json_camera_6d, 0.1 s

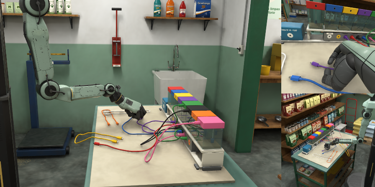R -21 147 1717, 19 75 63, 94 5 -34, 6, tips 22 39 128, 24 74 130, 8 53 89, -14 48 79. Base. Camera 595, 2 -97 -24
{"arm": {"position": [-0.021, 0.147, 1.717], "rotation": [0.288, -0.655, 0.699, 0.938, 0.046, -0.343], "gripper": 0.006, "thumb": [0.022, 0.039, 0.128], "index": [0.024, 0.074, 0.130], "middle": [0.008, 0.053, 0.089], "ring": [-0.014, 0.048, 0.079]}, "base": [0.000, 0.000, 0.000]}

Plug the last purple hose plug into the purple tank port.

{"arm": {"position": [-0.006, 0.155, 1.740], "rotation": [0.294, -0.654, 0.697, 0.936, 0.049, -0.350], "gripper": 0.006, "thumb": [0.022, 0.039, 0.129], "index": [0.023, 0.075, 0.131], "middle": [0.008, 0.053, 0.090], "ring": [-0.014, 0.048, 0.079]}, "base": [0.000, 0.000, 0.000]}
